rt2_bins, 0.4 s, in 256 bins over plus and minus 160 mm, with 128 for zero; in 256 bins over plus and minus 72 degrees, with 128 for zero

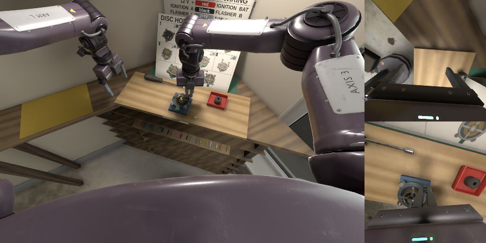R 565 -78 79, 0 0 -100, -8 -100 0, 9. L 625 248 114, 0 0 -100, 92 -40 0, 110. Base. Camera 124 -5 590, 50 -5 -86, -9 -100 0

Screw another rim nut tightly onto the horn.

0 128 128 129 128 128 46 255 128 128 128 128 128 128 0 128 128 128
